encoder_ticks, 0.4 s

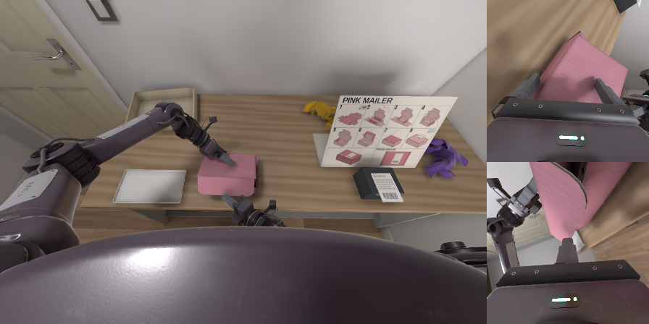R joints -6 40 -70 118 22 -11 110, 311 64 959, 62 71 -33, -33 -15 -93, 0. L joints 58 36 -76 72 -63 20 65, 499 69 938, -15 -68 -72, -77 -38 51, 110. Torso joints 858. Base. Head 0 60. Camera 120 1 1552, 50 0 -87, 0 -100 0
1980,2506,1250,3393,2303,1920,3304,0,2713,2457,1179,2862,1333,2277,2789,110,858,0,0,2048,2049,2730

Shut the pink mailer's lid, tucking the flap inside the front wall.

2016,2477,1273,3355,2264,1907,3336,0,2731,2437,1175,2829,1299,2300,2798,110,858,0,0,2048,2049,2730
